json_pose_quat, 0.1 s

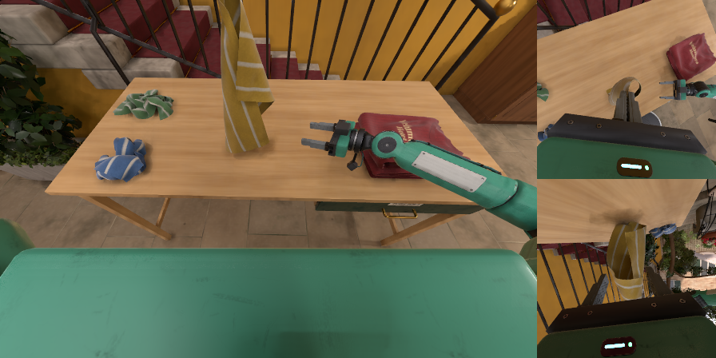R 549 -131 982, 43 88 -22, -90 44 0, 70. L 653 105 1301, 32 -34 -88, -60 -80 8, 2. Base. Head 0 57. Camera 125 -2 1382, 54 0 -84, 0 -100 0
{"right": {"position": [0.549, -0.131, 0.982], "rotation": [0.532, -0.413, 0.661, 0.330], "gripper": 0.070}, "left": {"position": [0.653, 0.105, 1.301], "rotation": [0.113, 0.923, -0.299, 0.212], "gripper": 0.002}, "base": [0.000, 0.000, 0.000], "head": [0.002, 1.001]}

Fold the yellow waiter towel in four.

{"right": {"position": [0.549, -0.130, 0.982], "rotation": [0.531, -0.414, 0.662, 0.330]}, "left": {"position": [0.653, 0.106, 1.301], "rotation": [0.115, 0.924, -0.298, 0.213]}, "head": [0.002, 0.999]}
